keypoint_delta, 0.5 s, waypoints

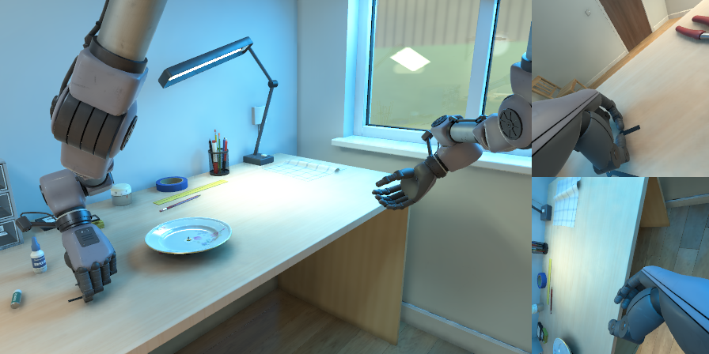R 298 332 978, -98 17 -13, 7 84 55, 27, tips 15 26 124, 22 68 126, 5 68 125, -13 68 122, -33 69 110. L -355 432 651, 0 100 0, -70 0 72, 0, tips 15 -34 108, 22 -55 110, 5 -43 70, -11 -40 62, -27 -38 56. Base. Camera 430, -1 29 96, 100 2 0

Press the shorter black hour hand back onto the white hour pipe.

R500500500499496497500503502t500501500i500500500m500500500r500501500l501500500 L500501500497500503503500497t501495498i500505498m500500495r500499496l500500497 B500500500
